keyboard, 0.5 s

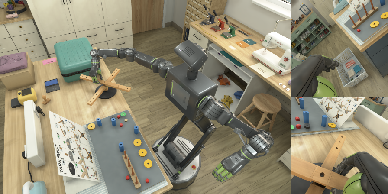R -368 1055 1186, 30 94 -13, -40 0 -92, 28, tips 15 24 125, 24 67 125, 6 68 125, -10 43 56, -22 42 51. L 392 943 408, 1 100 0, 92 0 40, 96, tips 15 12 123, 21 -106 124, 4 -106 125, -13 -107 122, -28 -104 102. Base. Camera 1150, 0 72 69, 100 0 0

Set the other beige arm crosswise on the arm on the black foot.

R> f12 w1 x15 thumb 1 1 0
